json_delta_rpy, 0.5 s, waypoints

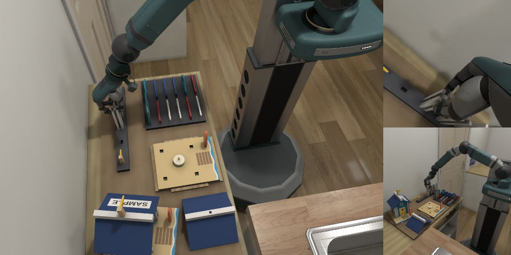R 125 -670 983, 5 17 -98, -2 -98 -17, 8, tips 15 31 125, 15 64 126, 6 44 74. Base. Camera 733 -542 1741, -54 11 -83, 19 98 1

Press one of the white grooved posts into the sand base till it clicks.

{"arm": {"position": {"x": 0.0, "y": 0.0, "z": -0.3}, "rotation": {"roll": -0.2, "pitch": 0.2, "yaw": 0.2}, "grip": 0.00, "thumb": {"thumb_x": 1.0, "thumb_y": 6.1, "thumb_z": -2.1}, "index": {"index_x": 0.9, "index_y": -6.3, "index_z": -1.7}, "middle": {"middle_x": 0.1, "middle_y": 0.1, "middle_z": -4.6}}}
